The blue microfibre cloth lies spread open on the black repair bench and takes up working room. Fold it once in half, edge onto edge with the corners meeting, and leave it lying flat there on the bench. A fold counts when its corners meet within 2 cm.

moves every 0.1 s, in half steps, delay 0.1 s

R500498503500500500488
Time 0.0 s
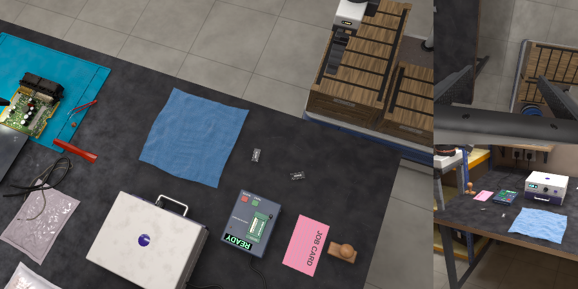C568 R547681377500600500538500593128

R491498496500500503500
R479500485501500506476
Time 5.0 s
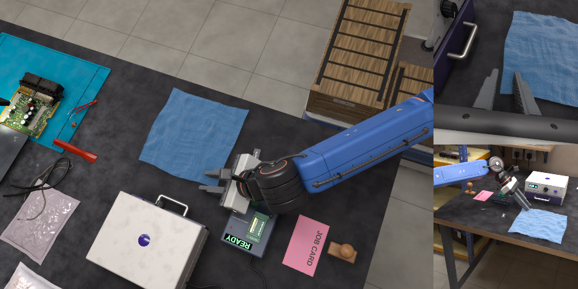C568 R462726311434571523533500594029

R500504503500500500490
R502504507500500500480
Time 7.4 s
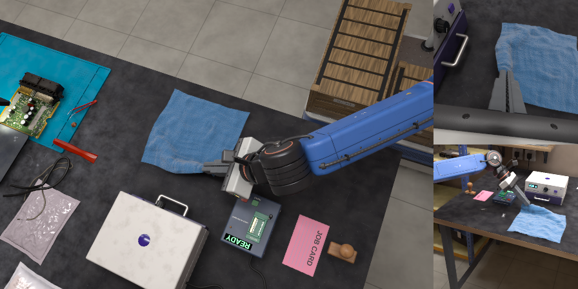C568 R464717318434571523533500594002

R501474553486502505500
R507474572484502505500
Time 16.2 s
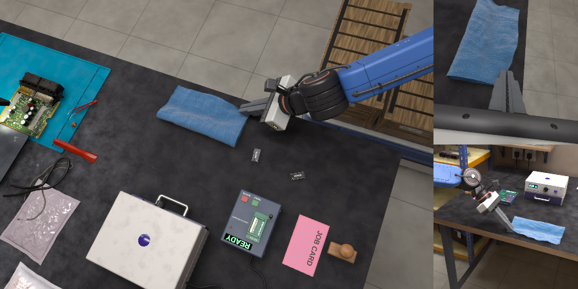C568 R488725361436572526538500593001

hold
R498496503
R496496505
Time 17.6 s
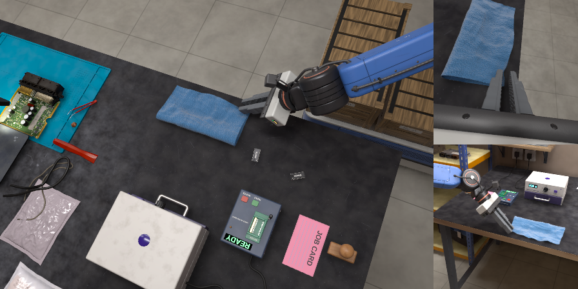C568 R489725365436572526538500593013

R518498523
R519492521
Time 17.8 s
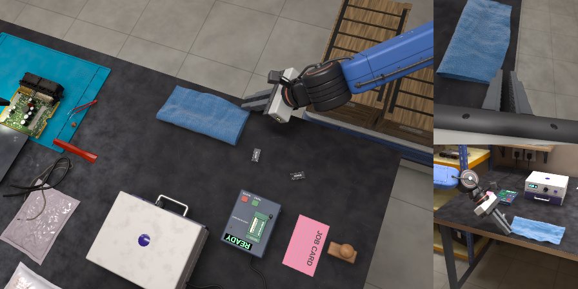C568 R491725367436572526538500593013

R527480517500500500500
R537462510500500500540
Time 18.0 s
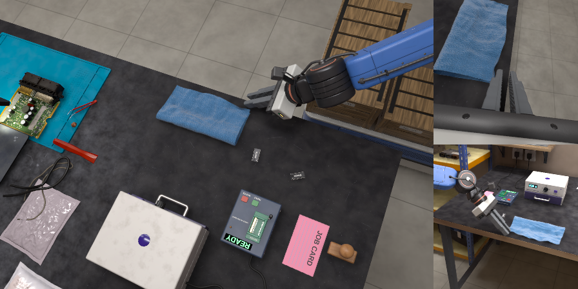C568 R493724369436572526538500593013

R548440498500500500540
R554426487500500500540
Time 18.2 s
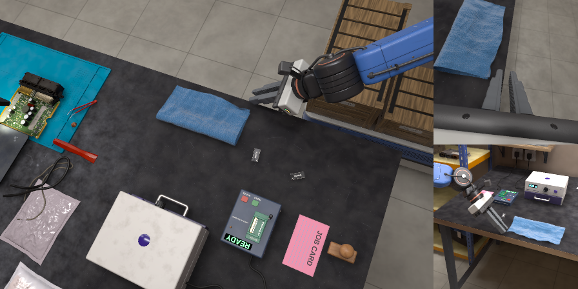C568 R497720369436572526538500593013

R553414482500500500540
R549418481500500500540
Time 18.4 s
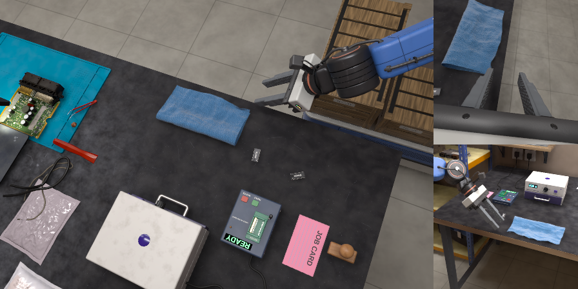C568 R503712367435572526538500593053

R536434484500500500540
R524450490500500500540
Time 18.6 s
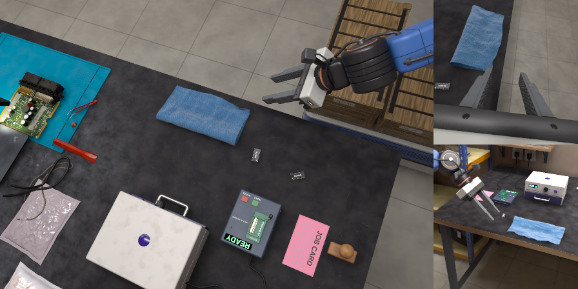C568 R508704365435572526537500593053

R512474497498500499540
R504488501498500499535
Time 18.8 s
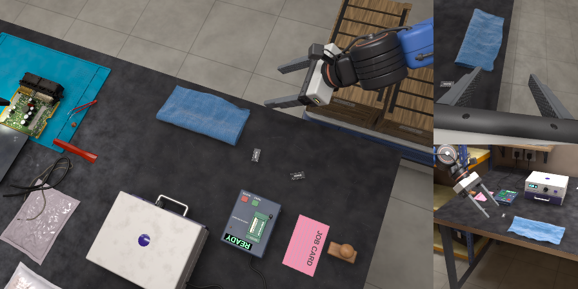C568 R510699364435572526537500593093

hold
hold
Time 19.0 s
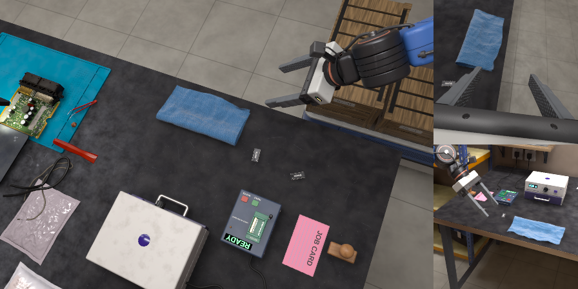C568 R510699364436572526537501593093

hold
hold
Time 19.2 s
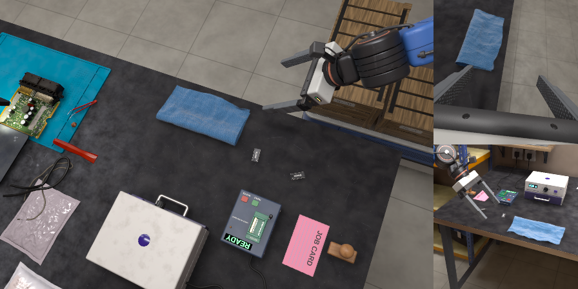C568 R510699364436572526537500593128

hold
hold
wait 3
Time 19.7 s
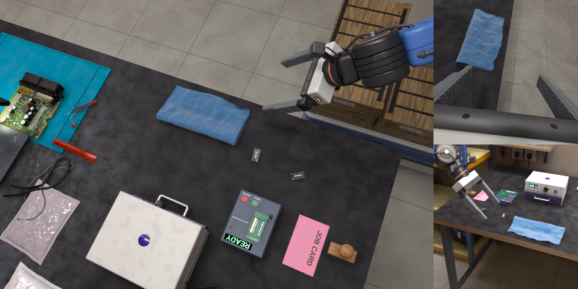C568 R510699364436572526537500593128

hold
hold
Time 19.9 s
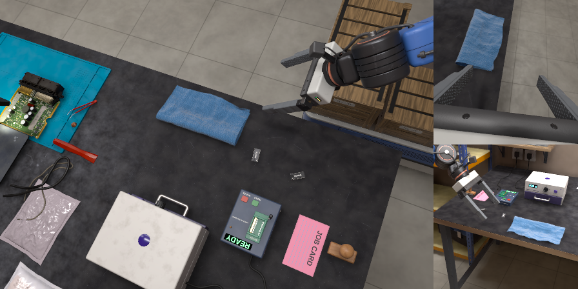C568 R510699364436572526537500593128

hold
hold
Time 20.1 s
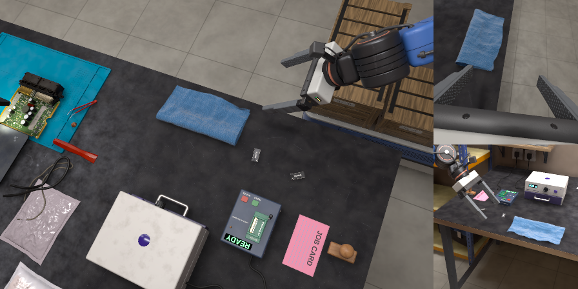C568 R510699364436572526537500593128

hold
hold
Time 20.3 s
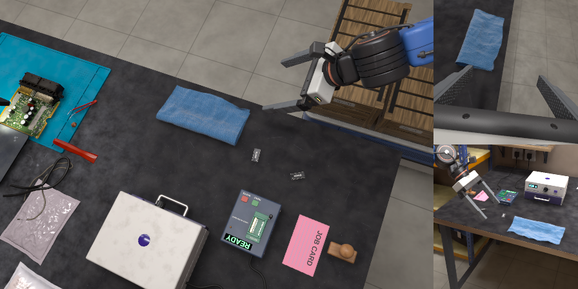C568 R510699364436572526537500593128

hold
hold
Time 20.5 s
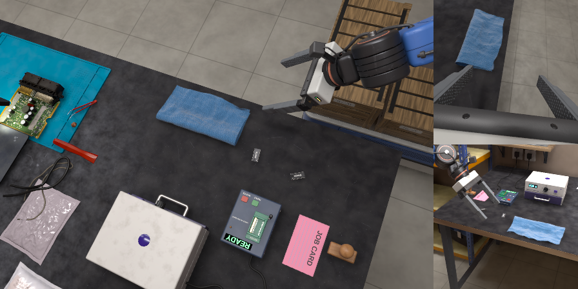C568 R510699364436572526537500593128

done
